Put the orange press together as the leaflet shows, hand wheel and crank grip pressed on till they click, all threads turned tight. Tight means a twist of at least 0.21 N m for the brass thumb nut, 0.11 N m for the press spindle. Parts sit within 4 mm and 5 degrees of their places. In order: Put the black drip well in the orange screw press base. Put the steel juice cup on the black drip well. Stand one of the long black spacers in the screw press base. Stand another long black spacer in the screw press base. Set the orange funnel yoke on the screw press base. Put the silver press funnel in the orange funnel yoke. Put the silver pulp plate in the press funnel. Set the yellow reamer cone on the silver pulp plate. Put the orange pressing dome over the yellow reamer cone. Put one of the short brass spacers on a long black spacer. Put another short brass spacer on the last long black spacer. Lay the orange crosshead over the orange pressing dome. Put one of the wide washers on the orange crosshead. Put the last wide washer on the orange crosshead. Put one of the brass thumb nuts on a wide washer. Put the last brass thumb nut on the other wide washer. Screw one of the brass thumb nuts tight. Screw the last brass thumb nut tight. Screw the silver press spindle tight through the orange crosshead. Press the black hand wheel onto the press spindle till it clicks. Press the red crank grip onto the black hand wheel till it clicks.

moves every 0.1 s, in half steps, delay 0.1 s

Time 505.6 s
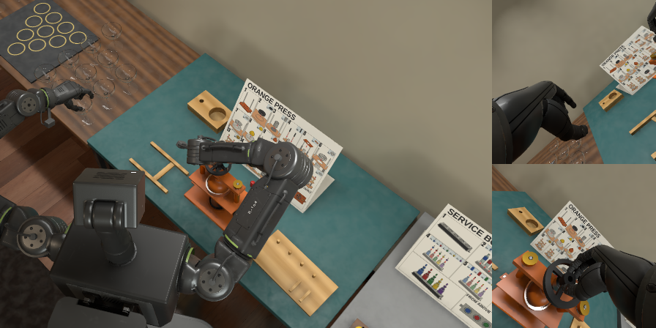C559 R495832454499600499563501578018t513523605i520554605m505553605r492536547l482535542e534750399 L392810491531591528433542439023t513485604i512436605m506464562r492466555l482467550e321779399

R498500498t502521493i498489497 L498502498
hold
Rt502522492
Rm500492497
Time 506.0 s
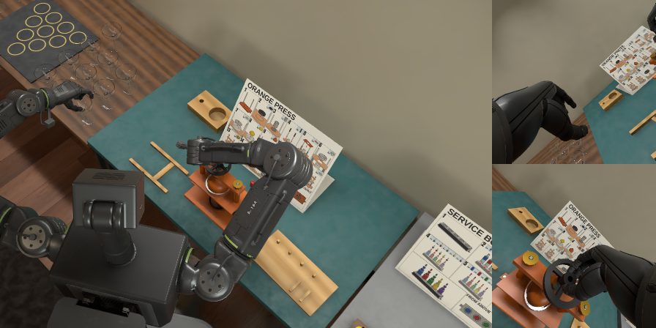C559 R495832454499600499563501578017t513523605i520554605m505553604r492536547l482535542e534750399 L392810491531591528433542439023t513485604i512436605m506464562r492466555l482467550e321779399

hold
hold
Rt500514496i499492497m500494498
R494502499
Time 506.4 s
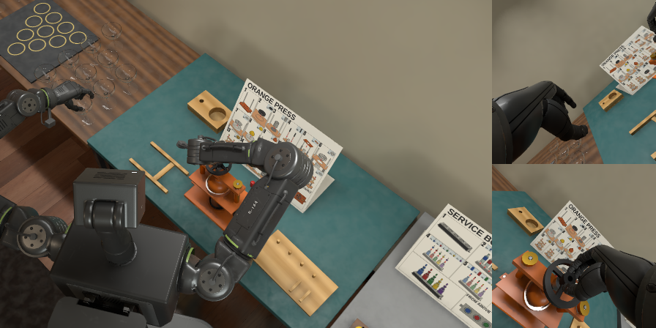C559 R496832454499600499563501578017t513524604i520555605m505553605r492536547l482535542e534750399 L393810491531591528433542439023t513485604i512436605m506464562r492466555l482467550e321779399

R494502501
Rt501515496
R498504502
R500504500
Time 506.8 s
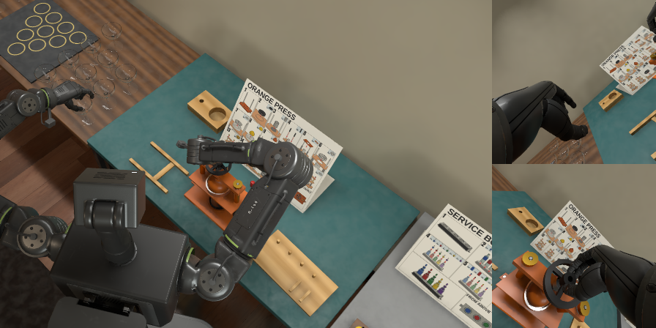C559 R495832455499600499563501578018t513523605i520554605m505553605r492536547l482535542e534750399 L393810491531591528433542439023t513485604i512436605m506464562r492466555l482467550e321779399

R502502498
R502502496t501517495i498491498
Rt501520493m500493497
R500504496i498490497
